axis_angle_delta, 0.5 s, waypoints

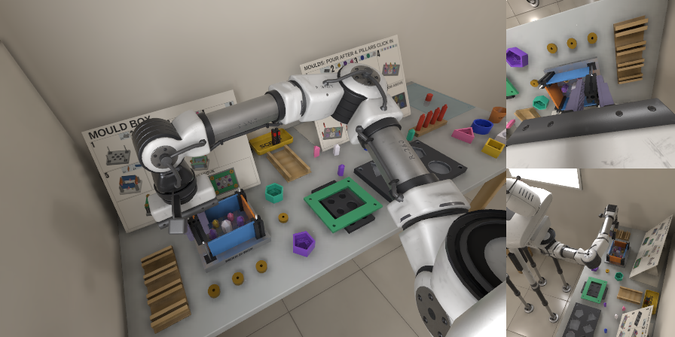R 584 274 157, 0 0 -100, 0 100 0, 23. Base. Camera 237 259 597, 70 -25 -67, -43 -90 -11

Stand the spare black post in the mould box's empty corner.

position: 0.0 0.0 -2.9; rotation: 0.01 0.02 -1.00 0.4; gripper: 0.0
base: 0.0 0.0 0.0
